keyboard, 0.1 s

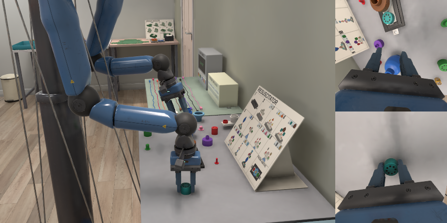R 42 605 973, 0 100 0, -100 0 5, 34. L 38 475 1343, 33 94 -11, -85 34 41, 48. Base. Camera 623, -1 33 94, 100 3 0

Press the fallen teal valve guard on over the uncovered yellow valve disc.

R> x10
